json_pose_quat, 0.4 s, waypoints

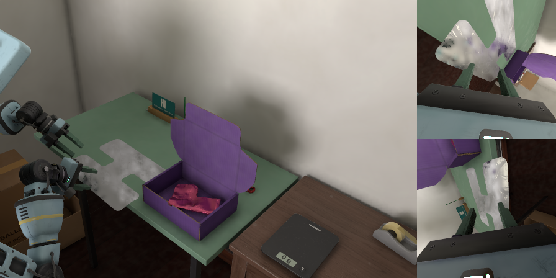R 473 11 106, 76 27 -59, -55 -21 -81, 50. L 477 230 85, 59 -45 -67, 55 -39 74, 53. Base. Camera 279 -1079 1000, 42 71 -56, 87 -48 5
{"right": {"position": [0.473, 0.011, 0.106], "rotation": [0.368, -0.732, 0.510, -0.262], "gripper": 0.050}, "left": {"position": [0.477, 0.230, 0.085], "rotation": [0.365, 0.814, 0.415, 0.178], "gripper": 0.053}, "base": [0.000, 0.000, 0.000]}

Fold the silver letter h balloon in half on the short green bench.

{"right": {"position": [0.486, -0.010, 0.073], "rotation": [0.398, -0.716, 0.499, -0.283]}, "left": {"position": [0.440, 0.247, 0.080], "rotation": [0.462, 0.729, 0.470, 0.186], "gripper": 0.050}}
